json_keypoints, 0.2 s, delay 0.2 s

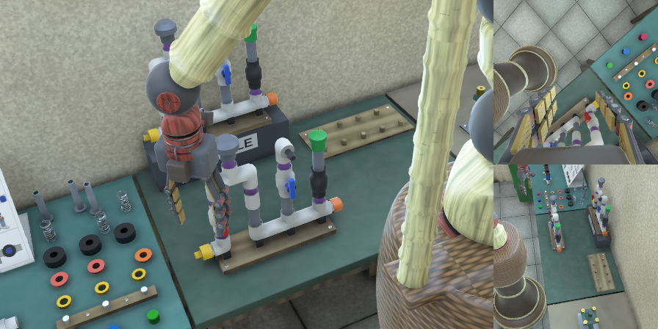R 244 454 344, 0 -1 -100, 61 79 -1, 69. Base. Camera -493 565 1087, 73 -21 -65, -34 -94 -9
{"arm": {"points": [244.6, 454.7, 463.8, 217.1, 418.5, 344.1, 271.5, 489.6, 343.6]}, "base": [0.0, 0.0, 0.000]}

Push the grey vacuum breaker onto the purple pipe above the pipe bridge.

{"done": true}
